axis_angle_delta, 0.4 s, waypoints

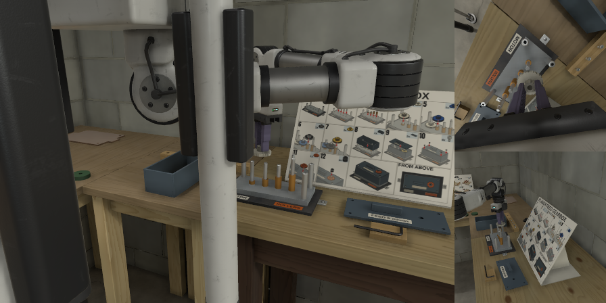R 589 -48 128, 0 1 -100, 64 77 0, 19. Base. Camera -257 -343 399, 86 41 -31, 42 -91 -1

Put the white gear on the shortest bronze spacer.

position: -1.7 1.6 -1.0; gripper: 0.0
base: 0.0 0.0 0.0
